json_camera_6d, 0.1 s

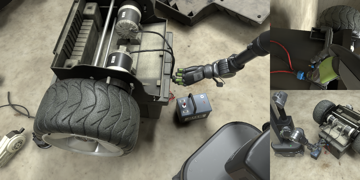R 197 -59 985, -59 -20 78, -75 50 -43, 23, tips 16 30 113, 26 70 114, 6 67 114, -12 46 64, -26 44 59. Camera 1119, -10 -47 -88
{"arm": {"position": [0.197, -0.059, 0.985], "rotation": [0.302, 0.843, 0.445, -0.753, 0.497, -0.432], "gripper": 0.023, "thumb": [0.016, 0.030, 0.113], "index": [0.026, 0.070, 0.114], "middle": [0.006, 0.067, 0.114], "ring": [-0.012, 0.046, 0.064], "little": [-0.026, 0.044, 0.059]}}

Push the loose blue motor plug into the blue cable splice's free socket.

{"arm": {"position": [0.194, -0.059, 0.987], "rotation": [0.304, 0.842, 0.445, -0.753, 0.499, -0.430], "gripper": 0.029, "thumb": [0.016, 0.029, 0.113], "index": [0.026, 0.070, 0.114], "middle": [0.008, 0.082, 0.117], "ring": [-0.012, 0.046, 0.064], "little": [-0.026, 0.044, 0.059]}}
